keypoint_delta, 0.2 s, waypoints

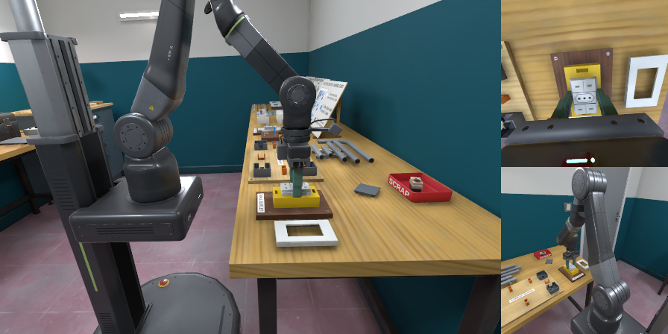R 101 272 571, 1 100 0, -2 0 -100, 47. Base. Camera 1128, -2 35 94, 100 4 0

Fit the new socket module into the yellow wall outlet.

R500499501501499535499499464 B500500500
